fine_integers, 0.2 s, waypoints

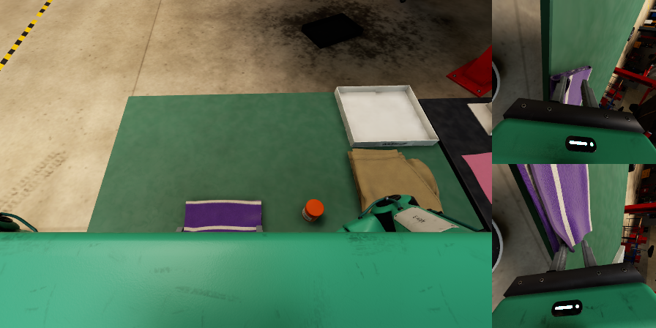R 296 -44 826, 79 -1 -62, 62 -1 79, 30. L 290 217 828, 78 0 -62, 62 1 78, 30. Base. Head 0 60. Camera 120 1 1604, 50 0 -87, 0 -100 0
29585,-4356,82628,16888,16696,8085,2990,29038,21708,82796,16774,16896,8116,2973,0,0,0,0,10504

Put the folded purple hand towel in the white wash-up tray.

28478,-4289,82956,16833,16646,8132,3289,27838,21676,83211,16770,16893,8114,3273,1,11,0,3,10502
